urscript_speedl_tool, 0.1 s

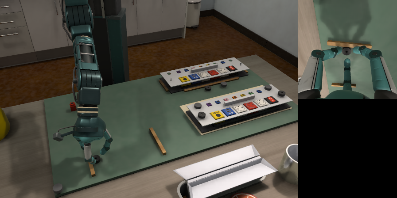R -179 660 575, 0 100 0, 5 0 100, 35, tips 0 -26 152, 22 13 152, -22 13 153. Base. Camera 1457, 0 61 79, 100 1 0

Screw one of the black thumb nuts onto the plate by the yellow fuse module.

speedl(in_tool([0.000, 0.000, 0.000, 0.00, 0.00, 0.00]), a=5)
rq_move(195)
set_thumb([0.000, 0.000, 0.000])
set_index([0.000, 0.000, 0.000])
set_middle([0.000, 0.000, 0.000])
set_base([0.000, 0.000, 0.00])
